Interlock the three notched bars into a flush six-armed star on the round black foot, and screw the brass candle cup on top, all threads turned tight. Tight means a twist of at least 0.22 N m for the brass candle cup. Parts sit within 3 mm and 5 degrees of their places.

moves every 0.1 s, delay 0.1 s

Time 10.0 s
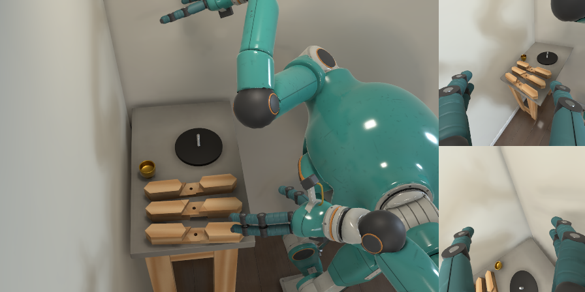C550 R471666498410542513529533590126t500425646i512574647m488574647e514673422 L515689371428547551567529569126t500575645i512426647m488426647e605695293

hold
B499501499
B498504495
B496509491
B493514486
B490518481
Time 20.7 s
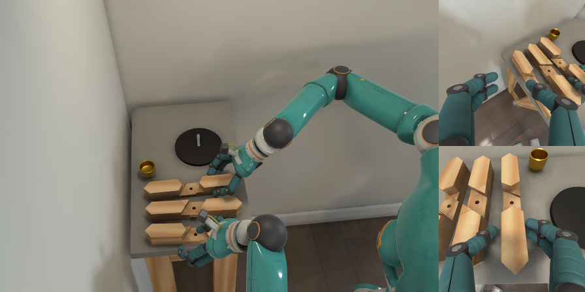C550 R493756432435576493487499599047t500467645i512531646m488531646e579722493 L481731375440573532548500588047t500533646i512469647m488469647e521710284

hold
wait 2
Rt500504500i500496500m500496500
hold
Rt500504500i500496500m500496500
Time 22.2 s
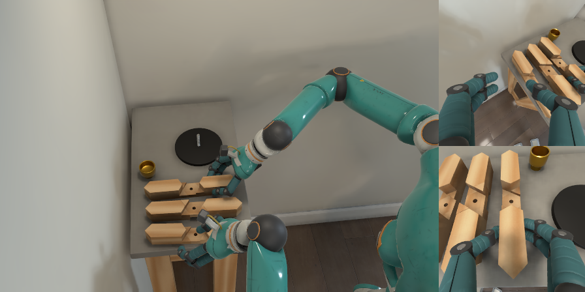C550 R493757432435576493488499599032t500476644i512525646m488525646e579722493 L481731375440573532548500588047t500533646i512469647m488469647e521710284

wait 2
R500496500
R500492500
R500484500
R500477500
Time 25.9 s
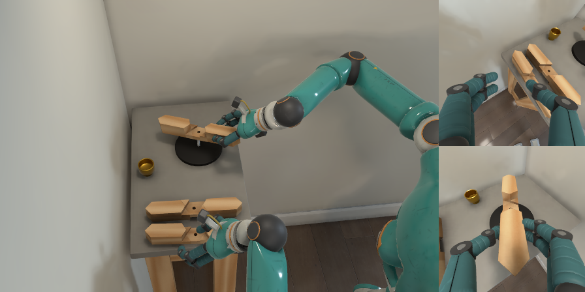C550 R496739463429564530538499592031t500476644i512525646m488524646e588713500 L481731375440573532548500588047t500533646i512469647m488469647e521710284

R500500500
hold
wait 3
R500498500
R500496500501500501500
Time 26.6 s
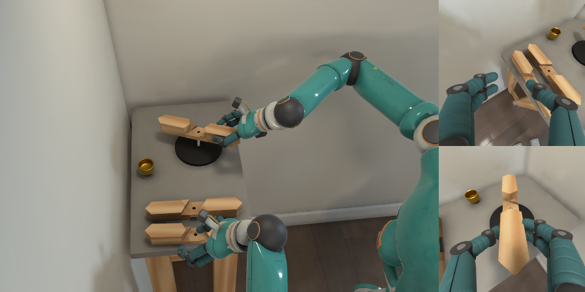C550 R496739463429564530538499592031t500476644i512525646m488524646e588714500 L481731375440573532548500588047t500533646i512469647m488469647e521710284

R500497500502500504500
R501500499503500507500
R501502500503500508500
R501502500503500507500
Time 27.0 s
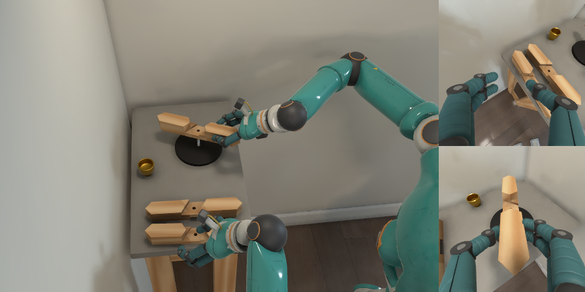C550 R496738463425558532538499592031t500476644i512525646m488524646e589714500 L481731375440573532548500588047t500533646i512469647m488469647e521710284

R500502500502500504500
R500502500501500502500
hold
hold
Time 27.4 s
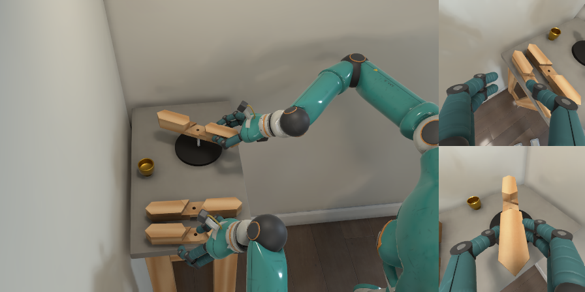C550 R496739463422553533538499592031t500476644i512525646m488524646e590716501 L481731375440573532548500588047t500533646i512469647m488469647e521710284

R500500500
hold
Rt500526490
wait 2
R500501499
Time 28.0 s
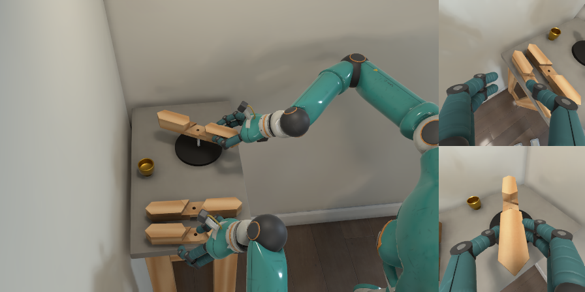C550 R496739463422553533538499592032t500475644i512524646m488524646e590716501 L481731375440573532548500588047t500533646i512469647m488469647e521710284

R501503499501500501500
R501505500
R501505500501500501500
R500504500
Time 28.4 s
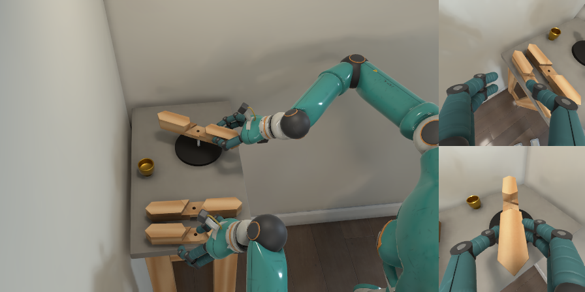C550 R496740463421552534538498592032t500475645i512524646m488524646e590717501 L481731375440573532548500588047t500533646i512469647m488469647e521710284

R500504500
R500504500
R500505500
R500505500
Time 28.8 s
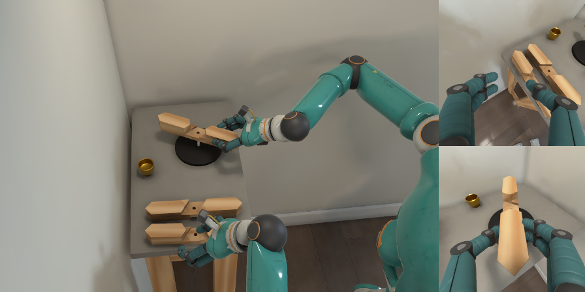C550 R496742463421552534538498592032t500475645i512524646m488524646e590718500 L481731375440573532548500588047t500533646i512469647m488469647e521710284

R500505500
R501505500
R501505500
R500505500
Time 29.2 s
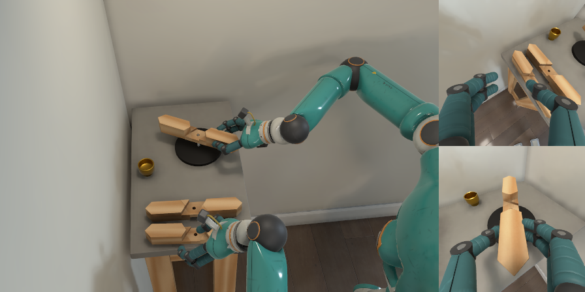C550 R496745463421552534538498592032t500475645i512524646m488524646e590719500 L481731375440573532548500588047t500533646i512469647m488469647e521710284

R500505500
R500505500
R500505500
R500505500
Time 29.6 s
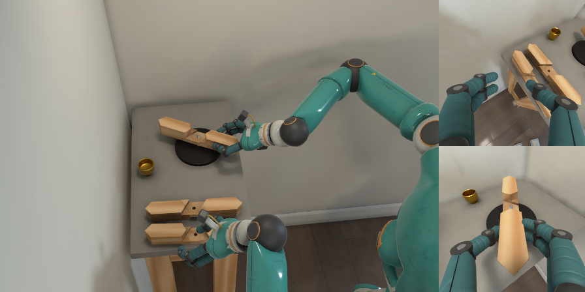C550 R496747463421552534538498592032t500475645i512524646m488524646e591720500 L481731375440573532548500588047t500533646i512469647m488469647e521710284

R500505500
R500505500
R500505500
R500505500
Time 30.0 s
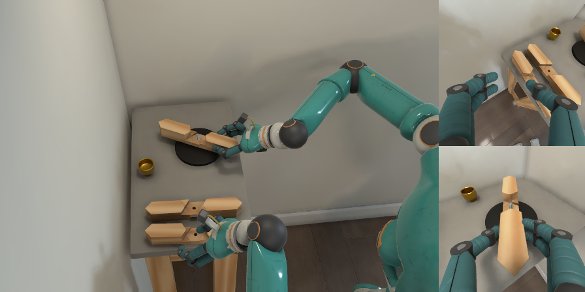C550 R496749463421552534538498592032t500475645i512524646m488524646e591722500 L481731375440573532548500588047t500533646i512469647m488469647e521710284

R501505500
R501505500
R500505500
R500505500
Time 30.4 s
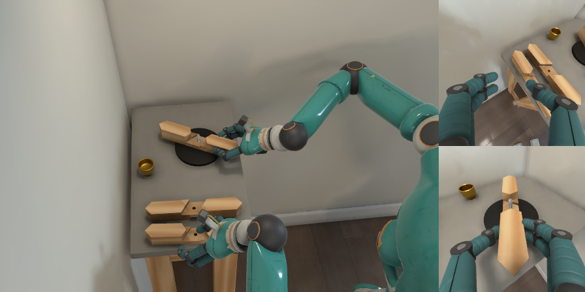C550 R496752463421552534538498592032t500475645i512524646m488524646e591723500 L481731375440573532548500588047t500533646i512469647m488469647e521710284

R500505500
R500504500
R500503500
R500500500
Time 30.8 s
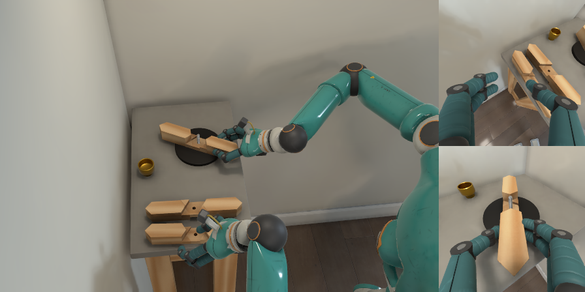C550 R496753463421551534538498592032t500475645i512524646m488524646e591724500 L482731375440573532548500588047t500533646i512469647m488469647e521710284

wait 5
Rt500517495i500486496m500486496
Rt500503499i500497499m500497499
Rt500499500i500501500m500501500
Rt500498500i500502500m500502500
Rt500497500i500503500m500503500
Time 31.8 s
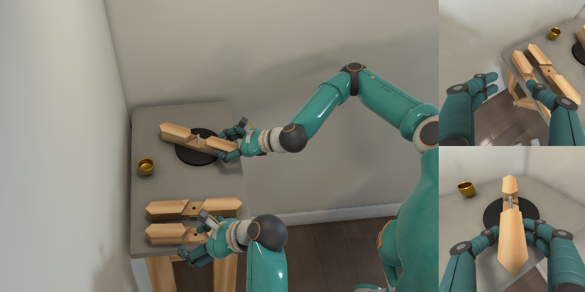C550 R496753463421552534538498592035t500473645i512526646m488526646e591724500 L482731375440573532548500588047t500533646i512469647m488469647e521710284

Rt500495500i500505500m500505500
Rt500495500
Rm500504500
Ri500502500
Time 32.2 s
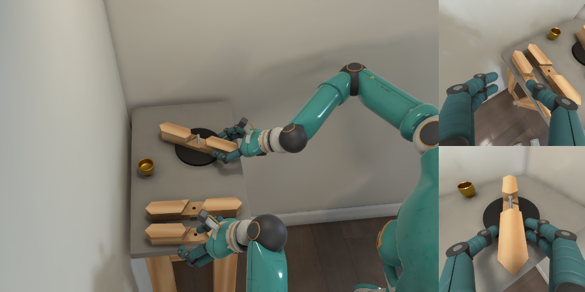C550 R496753463421551534538498592044t500469645i512530646m488530646e591724500 L481731375440573532548500588047t500533646i512469647m488469647e521710284

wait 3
R500496500
R500491500
R500483500
R500477499
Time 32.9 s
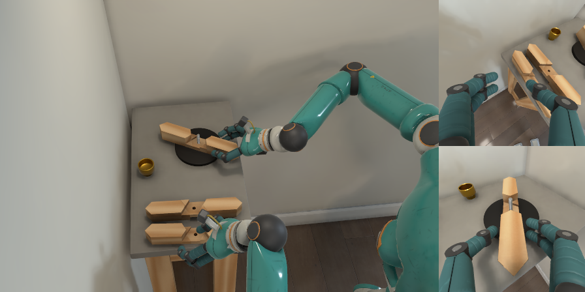C550 R496751463421551534538498592047t500467645i512532646m488532646e591723500 L481731375440573532548500588047t500533646i512469647m488469647e521710284

R501471495500499499500
R502470489499497498500
R504477476499493496500
R507486463499490494500
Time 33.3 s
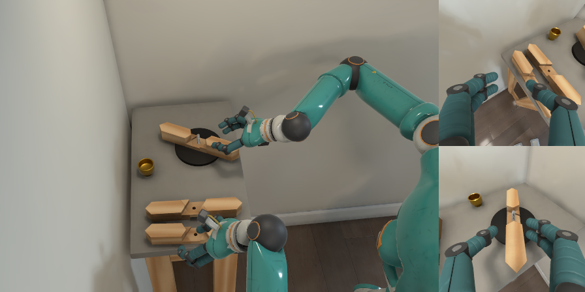C550 R497740460421553532536498593047t500467645i512532646m488532646e589717500 L481731375440573532548500588047t500533646i512469647m488469647e521710284

R509493454498487492500
R509497450498486491500
R509498449498486491500
R509498449498486491500
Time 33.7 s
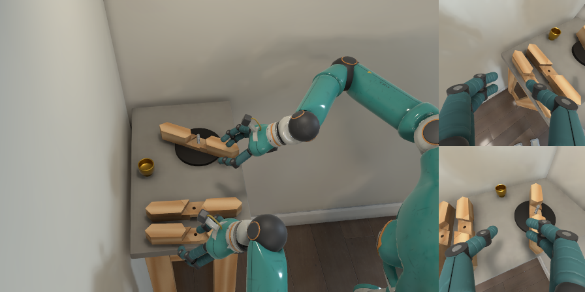C550 R500736442423562517519497598047t500467645i512532646m488532646e581716496 L481731375440573532548500588047t500533646i512469647m488469647e521710285

R509498451498486491500
R508500456498488492500
R502506468498491494500
R496511480499494496500
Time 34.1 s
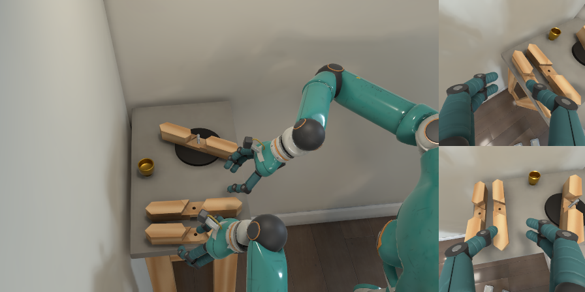C550 R504736423429570502501498600047t500467645i512532646m488532646e571715487 L481731375440573532547500588047t500533646i512469647m488469647e521710285

R492514490
R491514496
R493511500
R496506500
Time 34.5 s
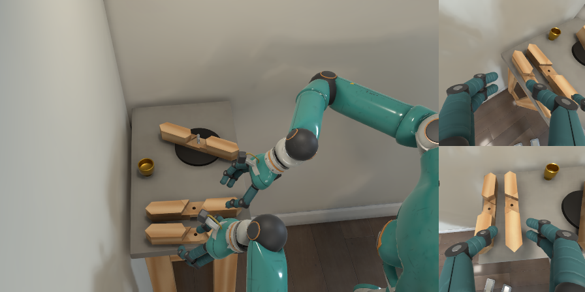C550 R501741415433574497494499600047t500467645i512532646m488532646e567718484 L481731375440573532548500588047t500533646i512469647m488469647e521710285

R498502500
R499501500
hold
hold
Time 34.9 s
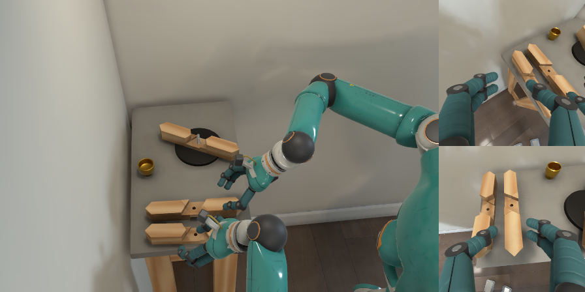C550 R500743415433574496494499600047t500467645i512532646m488532646e568719484 L481731375440573532548500588047t500533646i512469647m488469647e521710284

hold
R499502500
R498506500
R496511500
R495516500
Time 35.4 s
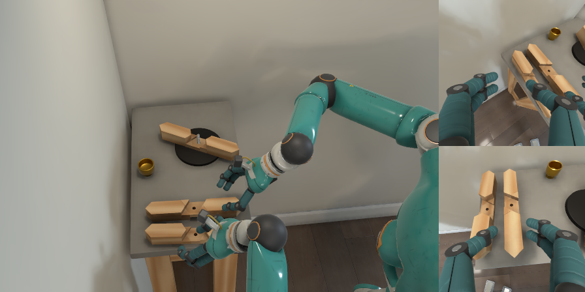C550 R500745415433574496494499600047t500467645i512532646m488532646e568720484 L481731375440573532548500588047t500533646i512469647m488469647e521710284

R493521500
R492523500
R493520500
R496514500500499500500
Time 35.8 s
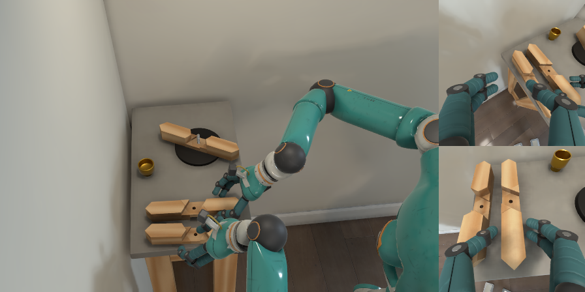C550 R497754414433574496494499600047t500467645i512532646m488532646e568725483 L481731375440573532548500588047t500533646i512469647m488469647e521710284

R498508499
R499505500
R499502500
hold
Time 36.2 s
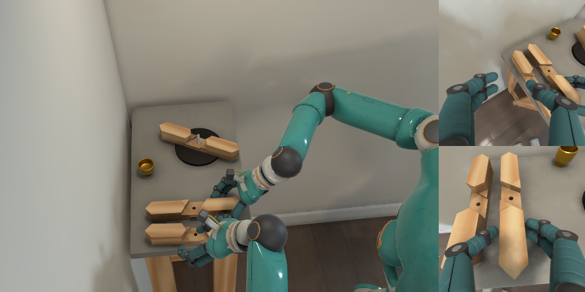C550 R496757414433574496493499600047t500467645i512532646m488532646e569727483 L481731375440573532548500588047t500533646i512469647m488469647e521710284

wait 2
Rt500504500i500496500m500496500
hold
Rt500504500i500496500m500496500
Rt500504500i500496500m500496500
Rt500504500i500496500m500496500
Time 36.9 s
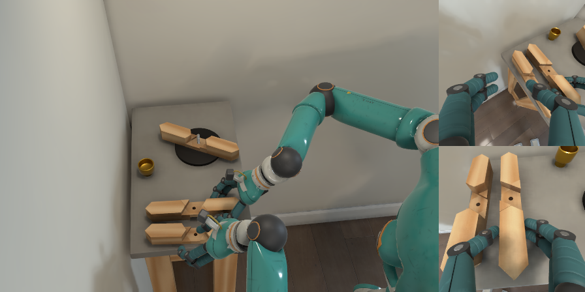C550 R495757414433574496493499600040t500471645i512528646m488528646e569727483 L481731375440573532548500588047t500533646i512469647m488469647e521710284

Rt500504500i500496500m500496500
Rt500499500i500500501m500501500
Rt500510497i500492498m500493498
Rt500521492i500484494m500484495
Rt500529488i500477492m500478493
Rt500527488
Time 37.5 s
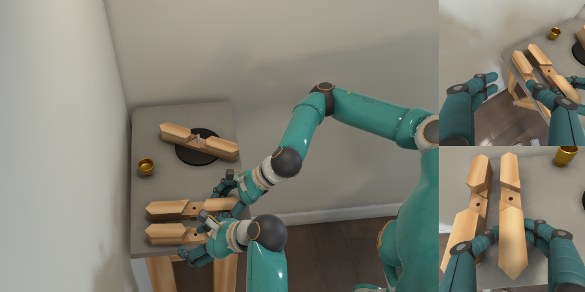C550 R495757414433574496493499600032t500475644i512525646m488525646e569727483 L481731375440573532548500588047t500533646i512469647m488469647e521710284

Rt500528488i500478492m500478493
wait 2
R500496500
R500491500e498491501
R500482500
R500474500
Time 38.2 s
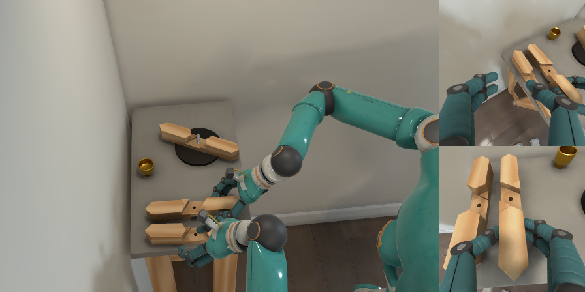C550 R495755414433574496493499600032t500476644i512525646m488525646e568725483 L481731375440573532548500588047t500533646i512469647m488469647e521710284

R500467503500499500500
R500464509500498500500
R499469524500494501500
R498478538500490501500
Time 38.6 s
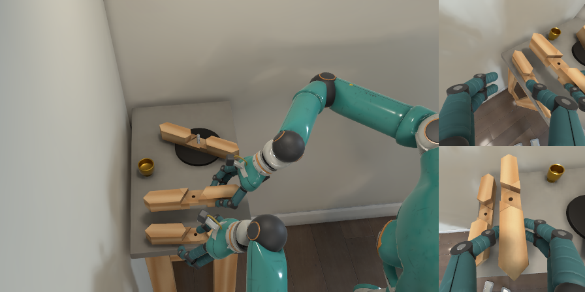C550 R495742416433574495491499600032t500476644i512525646m488525646e567718484 L481731375440573532548500588047t500533646i512469647m488469647e521710284

R498488550499486501500
R498494556499484501500
R498496560500484502500
R497496560500484502500
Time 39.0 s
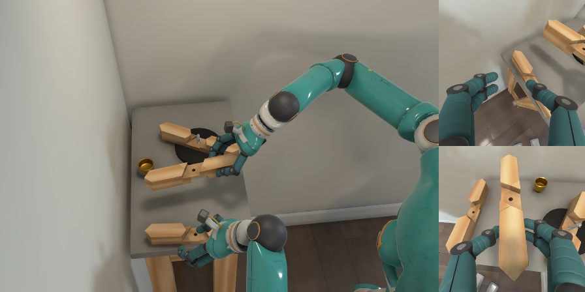C550 R495736436435574482472499596032t500476644i512525646m488525646e584712498 L481731375440573532548500588047t500533646i512469647m488469647e521710284

R497496560500483502500
R497497559500483502500
R497497556500485502500
R498499551500486501500
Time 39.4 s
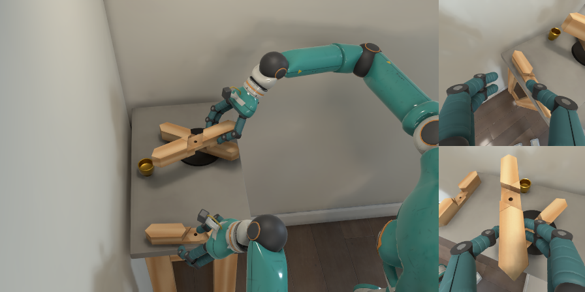C550 R494735461440573466450499586032t500476644i512525646m488525646e598710505 L481731375440573533548500588047t500533646i512469647m488469647e521710284

R499505538501489501500
R499512524501493501500
R499516512500496501500
R499516504500499500500
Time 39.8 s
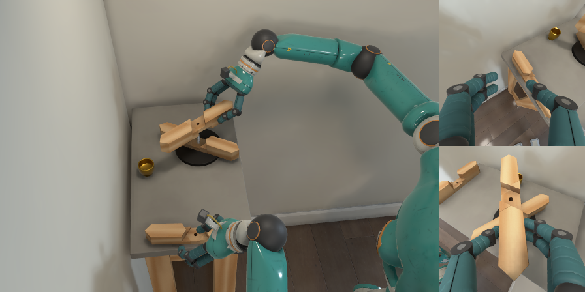C550 R493737478446572457436498577032t500476644i512525646m488525646e598712504 L481731375440573532548500588047t500533646i512469647m488469647e521710284

R500512500
R501508499
R500504499
hold
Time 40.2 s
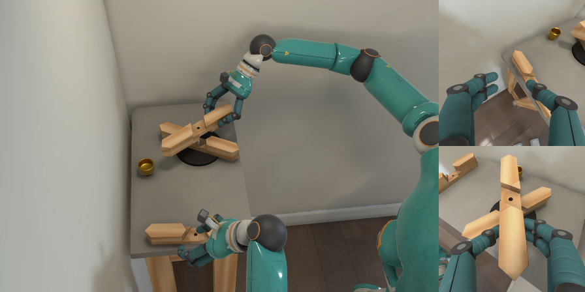C550 R493742479446572456436498576032t500476644i512525646m488525646e598715504 L481731375440573532548500588047t500533646i512469647m488469647e521710284

R500500500
hold
hold
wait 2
R500500500
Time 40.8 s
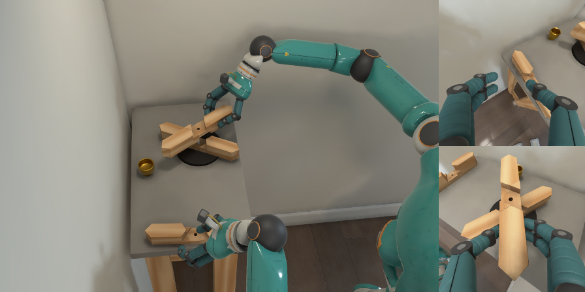C550 R493743479446572456436498577032t500476644i512525646m488525646e598715504 L481731375440573532548500588047t500533646i512469647m488469647e521710284

R500502500500500500500
R500503501500500499500
R500503501
R499503500500500499500
R500503500
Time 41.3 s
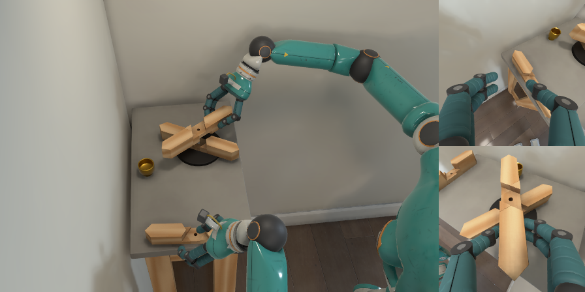C550 R493744479447573457436499576032t500476644i512525646m488525646e598715504 L481731375440573532548500588047t500533646i512469647m488469647e521710284

R500503500
R500504501
R500505500
R500505500
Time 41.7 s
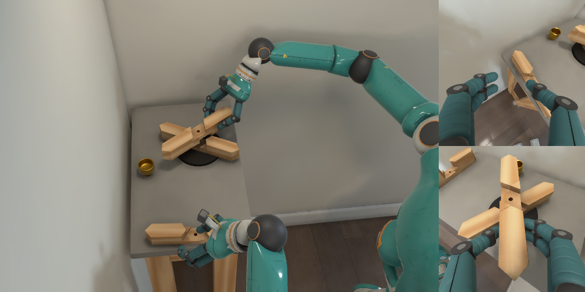C550 R493745479448573457436499576032t500476644i512525646m488525646e598716504 L481731375440573532548500588047t500533646i512469647m488469647e521710284

R500505500
R500505500
R501506500
R501506500
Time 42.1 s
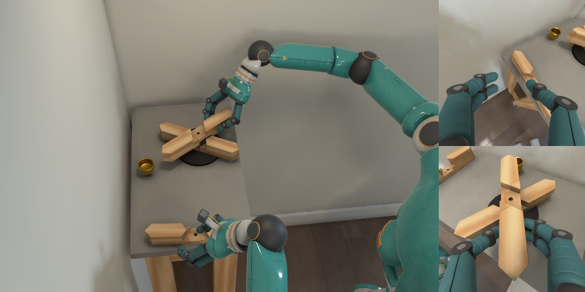C550 R493748479448573457436499577032t500476644i512525646m488525646e598717504 L481731375440573532548500588047t500533646i512469647m488469647e521710284

R501505500500501500500
R501504499500502500500
R501504499500502501500
R501505499500502501500
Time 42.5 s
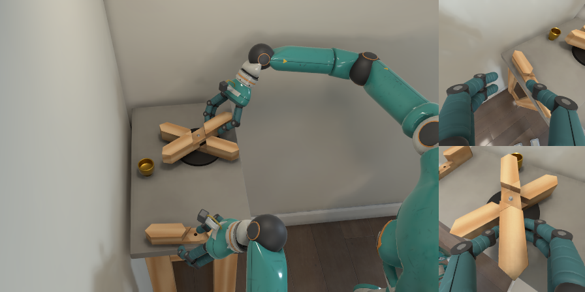C550 R493750479447573458437499578032t500476644i512525646m488525646e599718504 L481731375440573532548500588047t500533646i512469647m488469647e521710284

R501505500
R501505500500501500500
R501505500
R500505500
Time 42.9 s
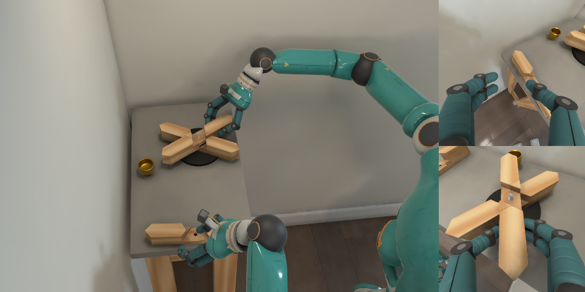C550 R494753479446573459438499579032t500476644i512525646m488525646e600718505 L481731375440573532548500588047t500533646i512469647m488469647e521710284

R500505500
R500505500
R500504500
R500500500
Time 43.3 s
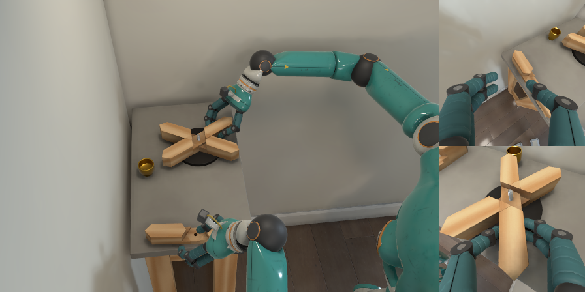C550 R493755479446573459439499579031t500476644i512525646m488525646e600719504 L481731375440573532548500588047t500533646i512469647m488469647e521710284

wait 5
Rt500526489m500479493
Rt500513496i500489497m500490497
Rt500499500i500500501m500500501
Rt500498500i500502500m500501500
Rt500498500i500503500m500503500
Rt500497500i500503500m500504500
Rt500495500i500504500m500505500
Ri500504500
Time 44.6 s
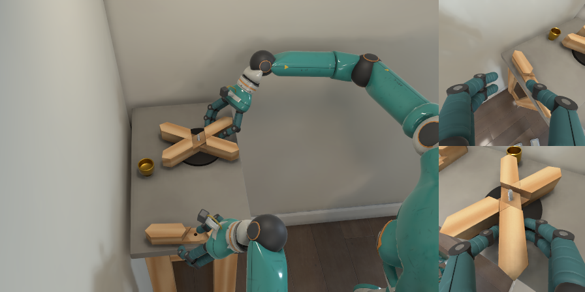C550 R493755479446573459439499579038t500472645i512528647m488528646e600719504 L481731375440573532548500588047t500533646i512469647m488469647e521710284

Rt500497501
Rt500498501
hold
hold
R500496500 L500501502500498500500
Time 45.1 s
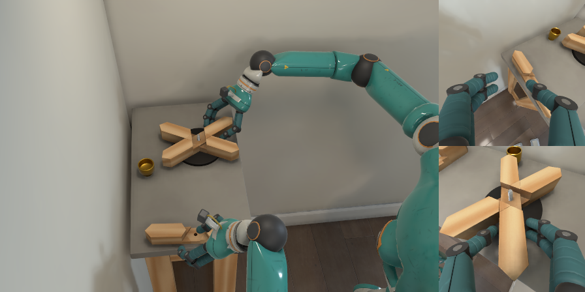C550 R493755479446573459439499579047t500467646i512532647m488532646e600719504 L481731375440573532548500588047t500533646i512469647m488469647e521710284

R500491500 L499501505500496500500
R500484500 L498502510500493500500
R501477500 L497504515500489500500
R503469498500498500500 L496505522500484500500
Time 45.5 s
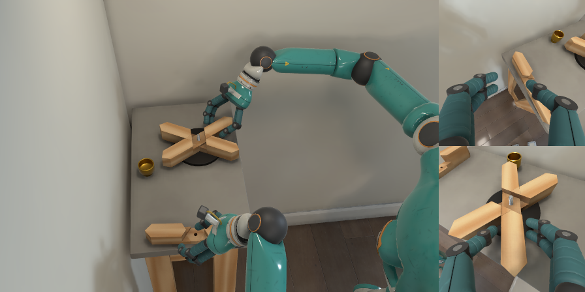C550 R494750479446573459439499579047t500467646i512532647m488532646e600718505 L481732378438573527540500592047t500533646i512469647m488469647e520710289

R506465494500496500500 L495506527500480500500
R513466486499493500500 L494507531500478500500
R520471481499490501500 L493509531500478501500e496489555
R521477479499489501500 L492512524500483501500e499485540
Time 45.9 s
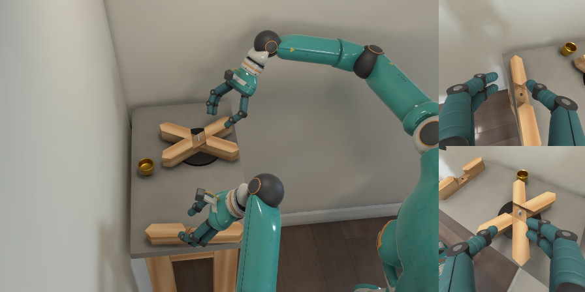C550 R498735475449573454433499574047t500467646i512532647m488532646e600712505 L478735390433573508512500599047t500533646i512469647m488469647e516711309

R519483481499490500500 L490515514500489501500e501490524
R515488484499491500500 L489516506501495500500e501498510
R511492489499494500500 L490514502
R506495493499496500500 L493511500500500500500
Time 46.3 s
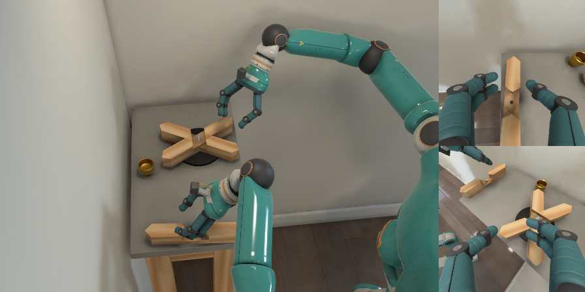C550 R506729467455572447423499564047t500467646i512532647m488532646e603709506 L474741395431573498497500600047t500533646i512469647m488469647e516706322

R503496496 L496506500
R502498498 L498503500
hold
R500500500500499500500
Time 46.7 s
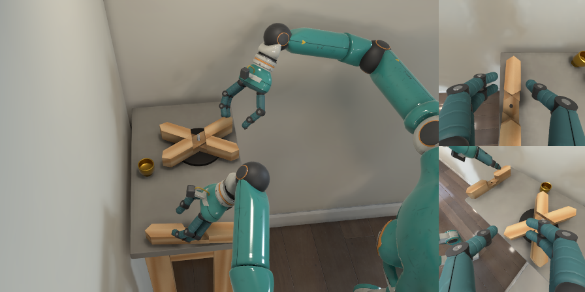C550 R507727465456572446422499562047t500467646i512532647m488532646e604709506 L472744395431573498497500600047t500533646i512469647m488469647e516708322

hold
hold
hold
L499503500
L498506501
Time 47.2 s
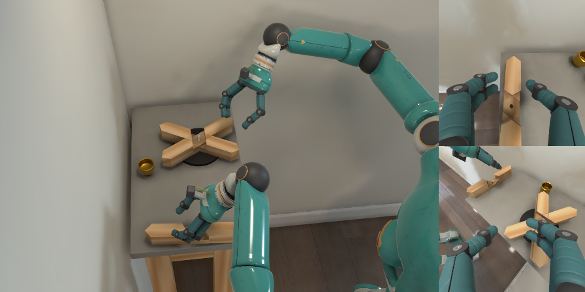C550 R507727465457572445421500562047t500467646i512532647m488532646e603709506 L472744395431573498497500600047t500533646i512469647m488469647e516708321

L495511501
L493515502
L491521502
L491524501499500500500
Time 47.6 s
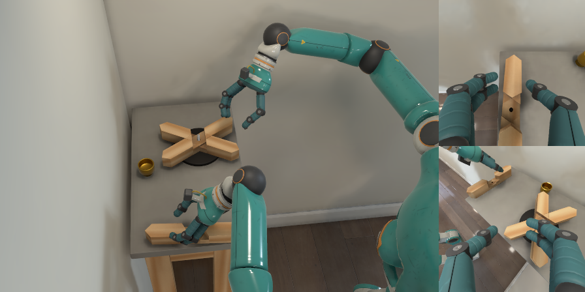C550 R507727465457572445421499562047t500467646i512532647m488532646e603709506 L471747395431573498497500600047t500533646i512469647m488469647e516710322

L493522501
L495515501
L497509500
L499505499
